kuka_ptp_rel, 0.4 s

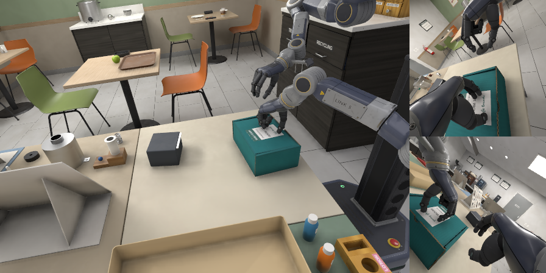R joints 76 86 -126 128 -19 -35 99, 445 -175 937, 45 17 -88, 82 31 48, 36, tips 15 21 124, 24 72 125, 6 72 125, -10 41 66, -21 39 60. L joints 30 53 -79 97 53 -65 2, 462 -18 882, 1 -1 -100, -53 85 -2, 40, tips 15 -19 125, 24 -74 126, 6 -74 125, -10 -40 66, -21 -39 60. Torso joints 570. Base. Camera 779 657 1363, -9 -82 -57, -98 18 -11

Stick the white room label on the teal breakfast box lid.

R: PTP_REL {A1 0.46, A2 3.72, A3 1.46, A4 -1.54, A5 2.86, A6 4.91, A7 0.55}
R: GRIP(35.8)
L: PTP_REL {A1 0.14, A2 -0.52, A3 -0.36, A4 -0.37, A5 -0.33, A6 0.48, A7 -0.35}
L: GRIP(39.7)
